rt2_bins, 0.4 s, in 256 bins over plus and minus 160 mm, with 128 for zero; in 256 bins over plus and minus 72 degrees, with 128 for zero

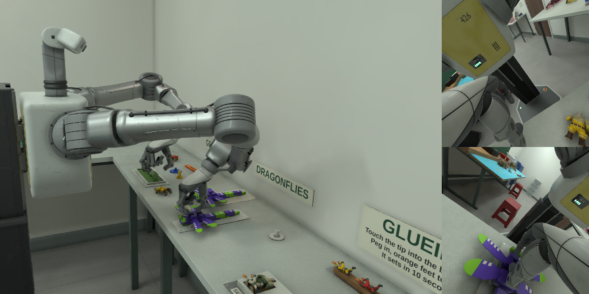R 416 -215 48, 0 0 -100, -100 10 0, 10, tips 17 32 122, 18 70 123, 7 47 80, -11 44 71. L 378 4 133, 0 0 -100, 100 -5 0, 29, tips 15 -19 122, 17 -82 123, 6 -47 80, -11 -43 72. Base. Camera -75 -1167 545, 51 82 -25, 85 -52 4

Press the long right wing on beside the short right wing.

0 128 128 127 128 128 128 254 129 133 128 129 123 128 128 128 128 128 128 128 128 128 128 128 128 128 183 128 128 128 128 128 128 128 128 128 128 128 128 128 128 128
